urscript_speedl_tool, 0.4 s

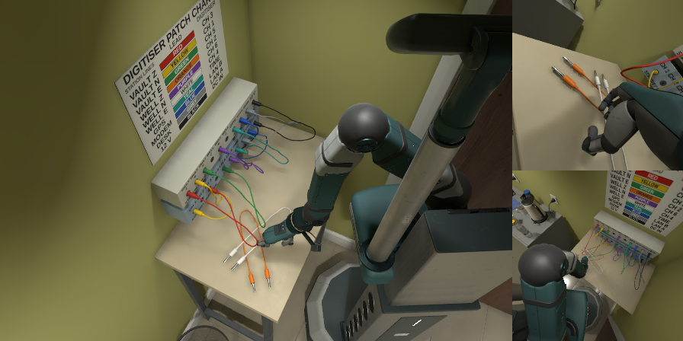R 17 1133 491, -1 100 8, -100 0 -8, 22, tips 17 21 107, 17 73 108, 6 43 74. Base. Camera 2004, -3 82 57, 100 4 0

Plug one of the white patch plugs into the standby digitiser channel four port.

speedl(in_tool([0.003, 0.011, 0.004, 0.00, 0.00, -0.01]), a=5)
rq_move(196)
set_thumb([0.000, 0.000, 0.000])
set_index([0.000, 0.000, 0.000])
set_middle([0.000, 0.000, 0.000])
set_base([0.000, 0.000, 0.000])
